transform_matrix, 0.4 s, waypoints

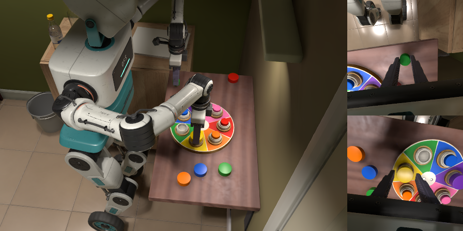R 439 -90 71, 0 0 -100, -11 99 0, 60. L 295 201 45, 0 0 -100, -12 99 0, 30. Base. Camera 527 -854 1094, -14 62 -77, 97 22 0
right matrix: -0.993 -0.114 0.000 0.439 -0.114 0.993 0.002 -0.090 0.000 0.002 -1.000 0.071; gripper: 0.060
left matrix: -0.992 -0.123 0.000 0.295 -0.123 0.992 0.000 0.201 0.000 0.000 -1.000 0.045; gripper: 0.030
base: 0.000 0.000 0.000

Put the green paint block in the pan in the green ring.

right matrix: -0.993 -0.114 0.001 0.471 -0.114 0.993 0.001 -0.114 -0.002 0.001 -1.000 0.100; gripper: 0.067
left matrix: -0.992 -0.123 -0.001 0.319 -0.123 0.992 0.000 0.127 0.001 0.000 -1.000 0.081; gripper: 0.023
